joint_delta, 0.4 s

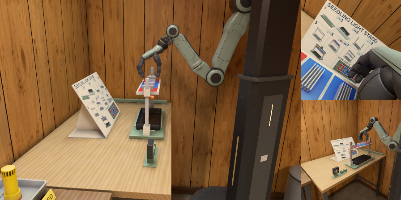R joints -64 11 131 -2 -106 2, 274 433 282, -2 -2 -100, 48 88 -3, 68, tips 20 13 149, 27 100 150, 5 99 150, -17 100 146. Torso joints 769. Base. Camera -894 966 489, 88 -40 -27, -41 -91 1

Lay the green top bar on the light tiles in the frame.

R549578462515470590529t500484500i500516500m500517500r500517500 B500500500
